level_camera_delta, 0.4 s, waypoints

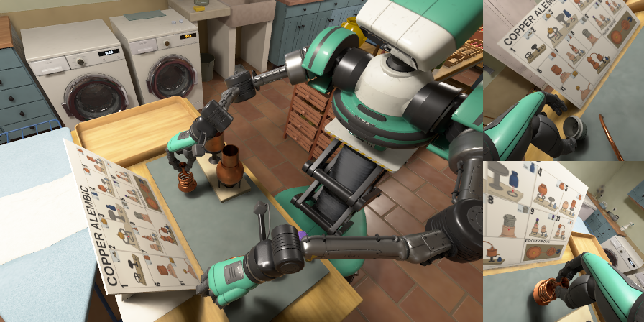R -145 565 494, 1 100 0, -98 1 18, 5, tips 16 36 124, 24 56 125, 6 57 126, -10 40 61, -21 40 55. L -6 608 178, 0 100 1, 98 0 20, 54, tips 15 -12 125, 24 -81 125, 6 -81 125, -10 -40 66, -21 -39 59. Camera 694, 4 73 68, 100 -5 0

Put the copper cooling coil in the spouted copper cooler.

R510430510500439500495t500519493i498490496m499488494r500501497l500500497 L501500501500499500501t500500500i500499499m501500501r500501501l500500500
